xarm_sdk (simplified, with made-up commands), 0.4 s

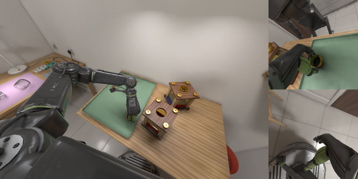R -63 -312 445, 37 52 -77, -37 -67 -64, 96, tips 15 -12 123, 21 106 124, 4 106 125, -13 107 122, -28 104 102. L 335 131 882, -1 0 -100, 88 48 -1, 43, tips 15 -17 124, 24 -76 125, 6 -75 125, -10 -40 60, -21 -40 54. Base. Head 19 48. Camera 94 25 1423, 63 22 -74, 32 -95 0
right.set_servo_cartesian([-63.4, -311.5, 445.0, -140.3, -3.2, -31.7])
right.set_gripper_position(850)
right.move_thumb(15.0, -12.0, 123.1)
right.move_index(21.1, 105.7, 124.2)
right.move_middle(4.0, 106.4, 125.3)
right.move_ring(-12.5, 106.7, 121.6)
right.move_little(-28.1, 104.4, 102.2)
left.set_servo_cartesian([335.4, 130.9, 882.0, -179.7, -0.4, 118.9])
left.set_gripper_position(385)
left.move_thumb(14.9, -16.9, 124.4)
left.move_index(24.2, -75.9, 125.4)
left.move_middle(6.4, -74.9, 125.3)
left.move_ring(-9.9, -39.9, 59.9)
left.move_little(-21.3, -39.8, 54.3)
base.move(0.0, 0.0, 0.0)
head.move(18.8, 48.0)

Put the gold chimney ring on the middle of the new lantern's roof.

right.set_servo_cartesian([-63.4, -311.3, 445.1, -140.3, -3.2, -31.7])
right.move_index(21.1, 105.6, 124.3)
right.move_ring(-12.6, 106.7, 121.6)
left.set_servo_cartesian([335.8, 129.9, 914.1, -179.7, -0.4, 118.9])
left.set_gripper_position(256)
left.move_thumb(16.1, -34.8, 121.4)
left.move_index(22.9, -65.6, 124.0)
left.move_middle(6.4, -66.5, 123.3)
left.move_ring(-9.9, -41.6, 56.5)
left.move_little(-21.5, -41.1, 51.3)
base.move(0.1, -0.1, 0.0)
